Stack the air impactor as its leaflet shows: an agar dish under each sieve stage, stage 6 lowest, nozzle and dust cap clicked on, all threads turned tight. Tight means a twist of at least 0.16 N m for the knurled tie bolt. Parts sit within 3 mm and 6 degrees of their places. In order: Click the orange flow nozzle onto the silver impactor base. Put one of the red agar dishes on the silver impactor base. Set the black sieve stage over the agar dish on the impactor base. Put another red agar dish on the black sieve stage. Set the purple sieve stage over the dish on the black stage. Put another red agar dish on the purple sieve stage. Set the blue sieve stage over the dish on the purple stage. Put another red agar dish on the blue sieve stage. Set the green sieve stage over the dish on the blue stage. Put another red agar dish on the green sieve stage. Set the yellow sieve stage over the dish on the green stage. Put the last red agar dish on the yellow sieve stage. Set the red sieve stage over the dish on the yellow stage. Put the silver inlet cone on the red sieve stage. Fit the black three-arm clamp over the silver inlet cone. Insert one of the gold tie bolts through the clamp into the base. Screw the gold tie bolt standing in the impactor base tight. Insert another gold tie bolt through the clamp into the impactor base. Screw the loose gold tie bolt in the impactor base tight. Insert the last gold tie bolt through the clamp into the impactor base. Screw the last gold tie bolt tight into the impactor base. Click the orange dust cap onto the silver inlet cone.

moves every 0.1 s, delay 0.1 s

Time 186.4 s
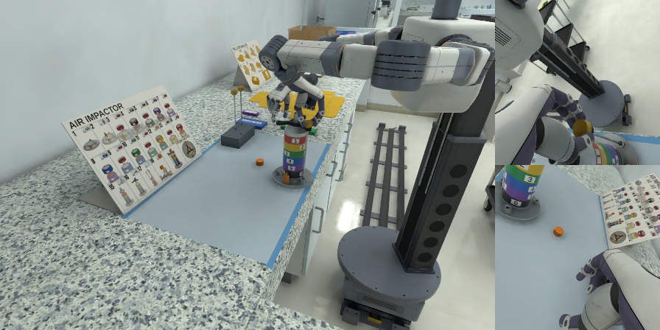C530 R531614550500600499429500430037t515511625i515582625m506544574r490540566l479539560e596557634 L543585465499600500401500489017t523469623i523434625m505439624r490460559l479460553e574533409

L500501498500502499500
Lt490476491r500499498l500499498
Lt489476490
Lt492482494i500511497m501506497
Lt497494498i500504499m500502499r500500501l500500501
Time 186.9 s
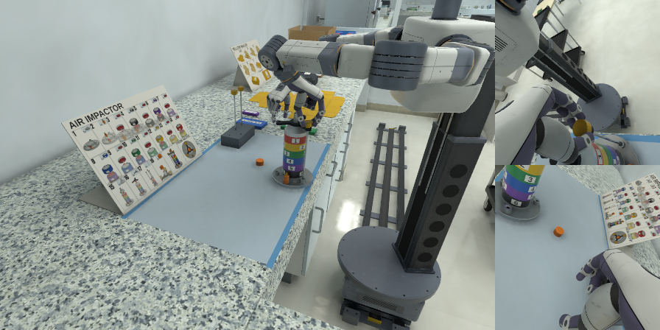C530 R531614550500600499429500430037t515511625i515582625m506544574r490540566l479539560e596557634 L543585465500600500400500492017t523468623i523434625m505438624r490458556l478458551e573534410

Lt500501500i500499500m500499500r500501501
Lt500503500i499497500m500497500
Lt500505500i499495500m500495500
Lt496509500i500492500m501491500r500500503l500500501
Lt494508500i501497500m501491500r500501504l501503503
Lt494505501i501499500m501495501l500501503
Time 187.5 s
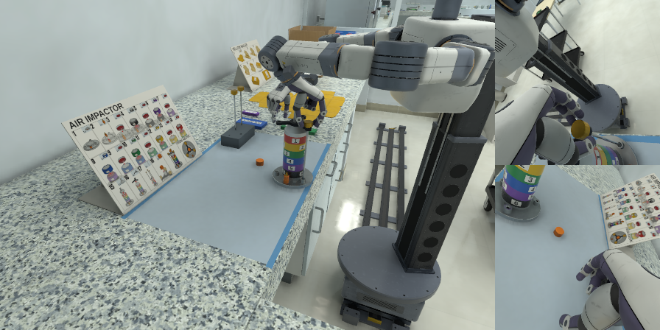C530 R531614550500600500429500430037t515511625i515582625m506544574r490540566l479539560e596557634 L543586465500600500400500492033t521476624i523427625m505430624r491459559l478459552e573534410

L500499500t496501501r499500505l500501502
L500492500t497500500l500500502
L500485500500499500500t498500500r500499503
L499483502500495501500r500500502l500500502
L497484505500490500500
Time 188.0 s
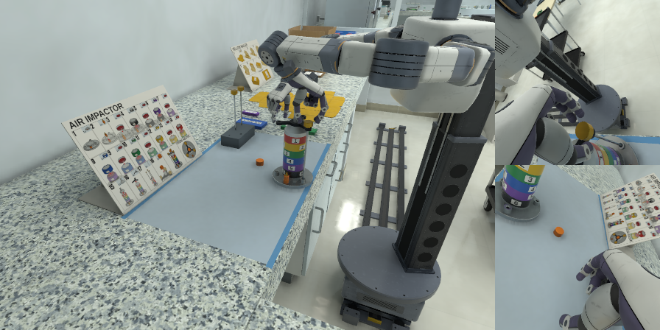C530 R531614550500600500429500430037t515511625i515582625m506544574r490540566l479539560e596557634 L543582465500600500400500491038t515479624i523427625m506427625r490460565l478460556e574533410

L494486509500485500500l500500502e500492502
L491489513500482500500e499493503
L488492517500480500500e497496505
L486496520500480500500l501500501e496497507
L486499522500481500500
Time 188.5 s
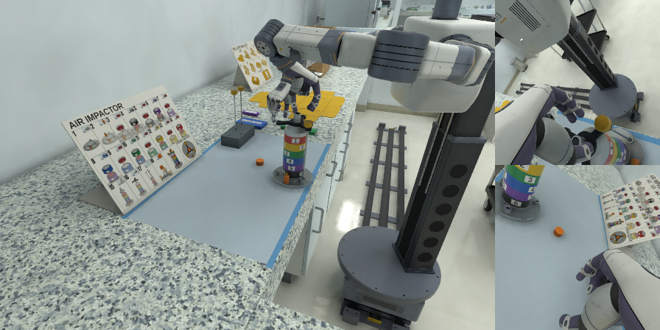C530 R531614550500600500429500430037t515511625i515582625m506544574r490540566l479539560e596557634 L539576471500600500408500462038t515480624i523427625m506427625r490460566l478460558e573529411

L485501522500481500500
L485504522500480500500
L485505521501480501500l500501501
L485506521501481501500
L486507521500480501500e497499505
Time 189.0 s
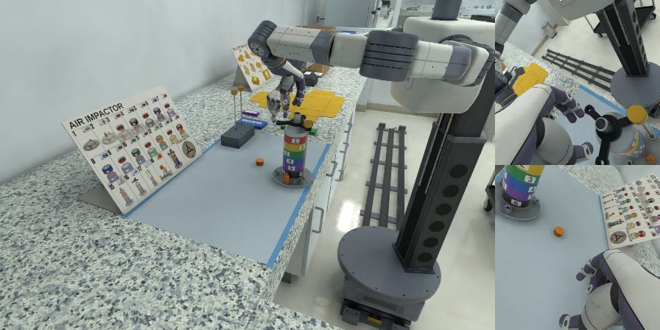C530 R531614550500600500429500430037t515511625i515582625m506544574r490540566l479539560e596557634 L531577483500600500427500432038t515480624i523427625m506427625r490460566l479461560e570530416

L486508521500480500500
L486508521500481501500
L486509520500481501500
L486509520501480501500
L486509520501480500500e497499505
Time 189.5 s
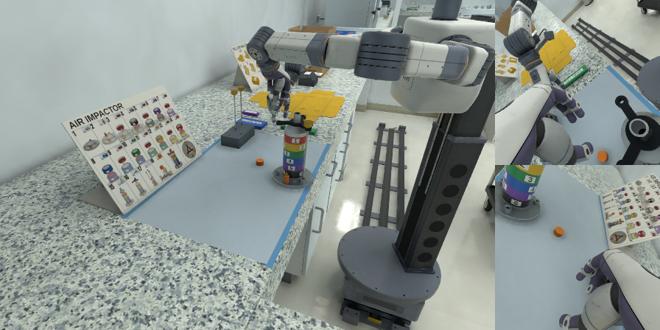C530 R531614550500600500429500430037t515511625i515582625m506544574r490540566l479539560e596557634 L524581494500600499456500410038t515480624i523427625m506427625r490460566l478461560e568531419

L486510520500481500500
L486510521500481501500
L487511520500480501500
L487511519500480501500
L487512518500480501500e497496508
